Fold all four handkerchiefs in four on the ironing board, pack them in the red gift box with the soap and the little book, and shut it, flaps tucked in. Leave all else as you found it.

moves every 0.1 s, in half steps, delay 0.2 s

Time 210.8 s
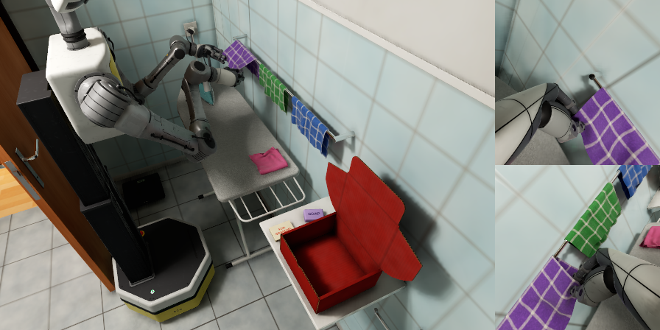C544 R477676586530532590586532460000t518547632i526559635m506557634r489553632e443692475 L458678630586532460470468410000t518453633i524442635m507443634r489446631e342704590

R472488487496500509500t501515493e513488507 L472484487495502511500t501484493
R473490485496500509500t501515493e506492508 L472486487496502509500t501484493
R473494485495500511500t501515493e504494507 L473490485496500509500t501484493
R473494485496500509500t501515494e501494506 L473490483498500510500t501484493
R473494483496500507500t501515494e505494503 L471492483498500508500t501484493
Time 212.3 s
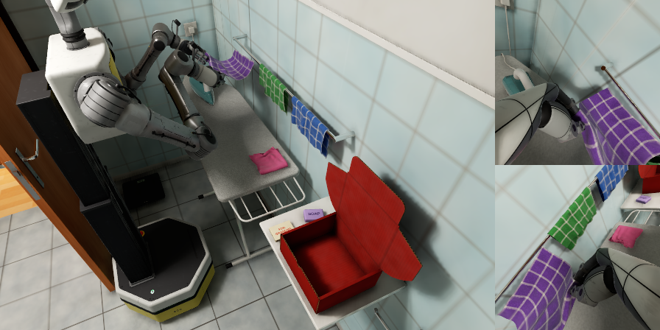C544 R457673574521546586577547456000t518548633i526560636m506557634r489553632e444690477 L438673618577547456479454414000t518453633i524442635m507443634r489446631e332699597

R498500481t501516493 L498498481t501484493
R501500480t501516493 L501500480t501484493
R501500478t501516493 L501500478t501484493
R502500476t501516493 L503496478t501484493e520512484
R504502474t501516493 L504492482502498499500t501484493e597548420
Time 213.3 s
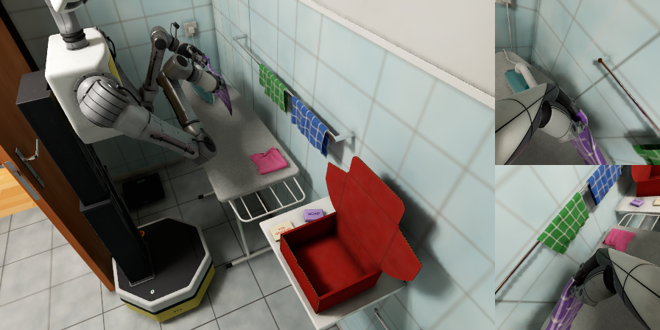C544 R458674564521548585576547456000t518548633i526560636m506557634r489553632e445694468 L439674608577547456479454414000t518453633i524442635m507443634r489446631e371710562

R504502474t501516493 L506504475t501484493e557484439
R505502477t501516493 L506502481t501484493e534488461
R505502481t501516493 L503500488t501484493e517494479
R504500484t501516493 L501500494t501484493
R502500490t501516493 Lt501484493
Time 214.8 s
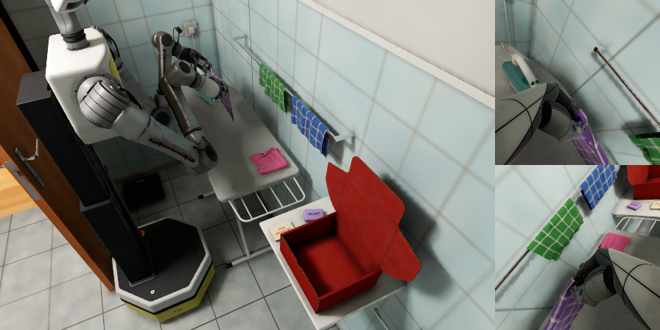C544 R461675556521548585576547456000t518548633i526560636m506557634r489553632e446695461 L442675602576547456479453414000t518453633i524442635m507443634r489446631e385707546

Rt501516493 Lt501484493
Rt501516493 Lt501484493
Rt501516493 Lt501484493
Rt501516493 Lt501484493
Rt501516493 Lt501484493
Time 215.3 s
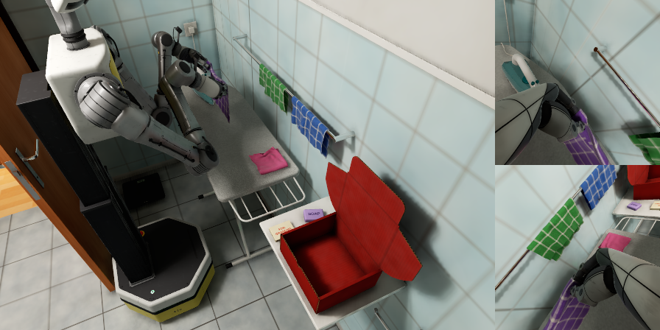C544 R461675556521548585576547456000t518548633i526560636m506557634r489553632e446695461 L442675602576547456479453414000t518453633i524442635m507443634r489446631e385707546

Rt501516493 Lt501484493
Rt501516493 Lt501484493
Rt501516493 Lt501484493
Rt501516493 Lt501484493
Rt501516493 Lt501484493
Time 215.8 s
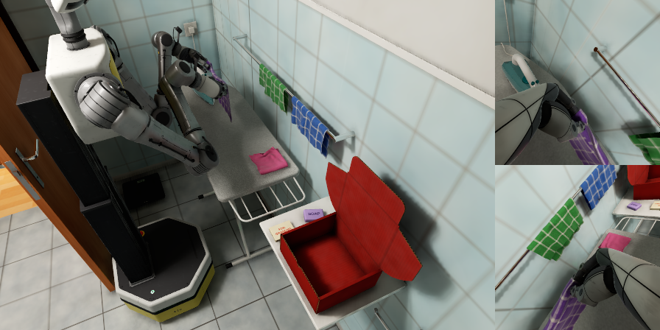C544 R461675556521548585576547456000t518548633i526560636m506557634r489553632e446695461 L442675602576547456479453414000t518453633i524442635m507443634r489446631e385707546

Rt501516493 Lt501484493
Rt501516493 Lt501484493
Rt501516493 Lt501484493
Rt501516493 Lt501484493
Rt501516493 Lt501484493
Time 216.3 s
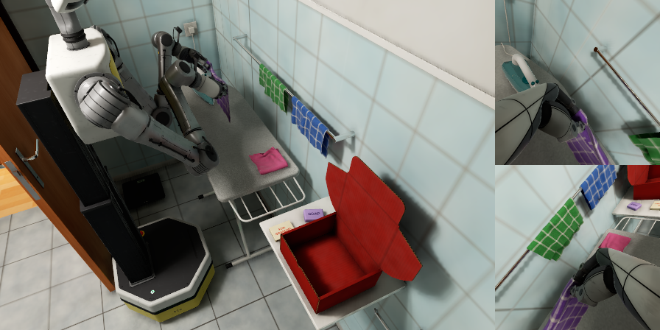C544 R461675556521548585576547456000t518548633i526560636m506557634r489553632e446695461 L442675602576547456479453414000t518453633i524442635m507443634r489446631e385707546

Rt501516493 Lt501484493
Rt501516493 Lt501484493
Rt501516493 Lt501484493
Rt501516493 Lt501484493
Rt501516493 Lt501484493
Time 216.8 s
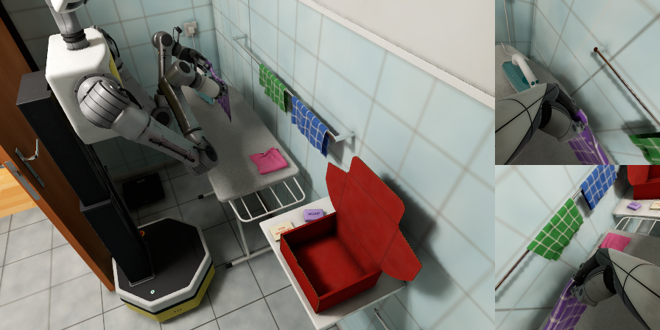C544 R461675556521548585576547456000t518548633i526560636m506557634r489553632e446695461 L442675602576547456479453414000t518453633i524442635m507443634r489446631e385707546

Rt501516493 Lt501484493
Rt501516493 Lt501484493
Rt501516493 Lt501484493
Rt501516493 Lt501484493
Rt501516493 Lt501484493
Rt501516493 Lt501484493
Rt501516493 Lt501484493
Rt501516493 Lt501484493
Rt501516493 Lt501484493
Rt501516493 Lt501484493
Rt501516493 Lt501484493
Rt501516493 Lt501484493
Rt501516493 Lt501484493
Rt501516493 Lt501484493
R499500498t501516493 L499500498t501484493
R499504498t501516493 L499502498t501484493e486508507
R499510498t501516493 L499508498t501484493e473512508
R498514500t501516493 L499514498t501484493e470512505
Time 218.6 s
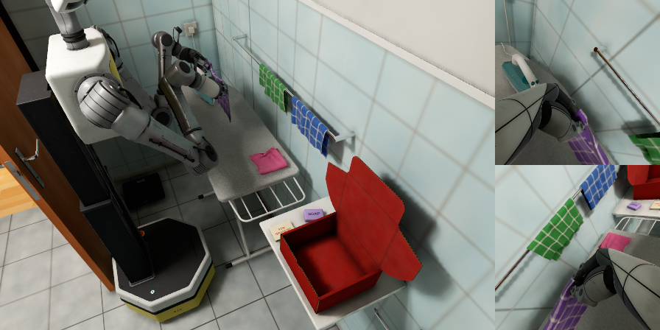C544 R461676556521548585576547456000t518548633i526560636m506557634r489553632e446696461 L442675602576547456479453414000t518453633i524442635m507443634r489446631e384707547

R498520500501500502500t501516493 L499520496t501484493e463514502
R498526500t501516493 L499526496500500502500t501484493e454516506
R499530498500500502500t501516493 L501530496t501484493e445516508
R500534500500500502500t501516493 L501534496t501484493e443516507
R500536500500500502500t501516493 L501536496500500502500t501484493e442516509
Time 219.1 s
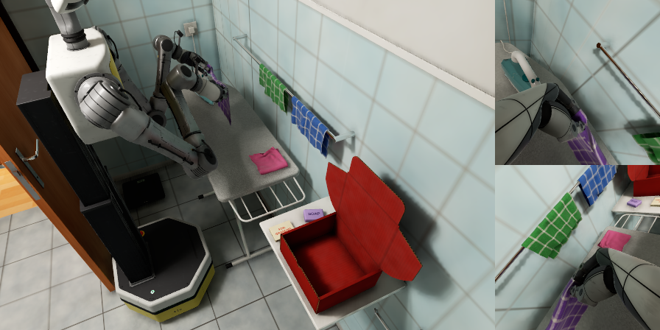C544 R461681556520548586576548456000t518548633i526560636m506557634r489553632e444698458 L442681601575548456480452414000t518453633i524442635m507443634r489446631e373711548

R502536500500500502500t501516493 L500536498t501484493e444512512
R502532499500500502500t501516493 L502534499498500501500t501484493e445508514
R504532501499500504500t501516493 L502532499t501484493e449508517
R506530501499500504500t501516493 L506530501500500502500t501484493e455506524
R508530502499500506500t501516493 L508528502499500504500t501484493e462502532
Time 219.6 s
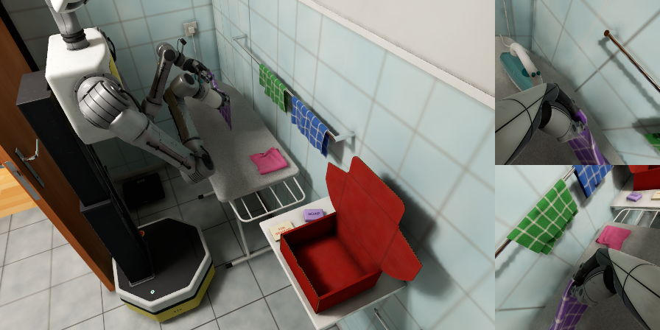C544 R462691557519549585575549455000t518548633i526560636m506557634r489553632e442700453 L443691601575549455480451415000t518453633i524442635m507443634r489446631e358714551

R514528503497500505500t501516493 L514528503497500505500t501484493e471498538
R521526505497500505500t501516493 L521526507497500505500t501484493e477496544
R527524508499500506500t501516493 L526524510499498506500t501484493e484494550
R531522509498500508500t501516493 L528522511498498508500t501484493e490490551
R528522511496500507500t501516493 L528522511496500507500t501484493e494488552
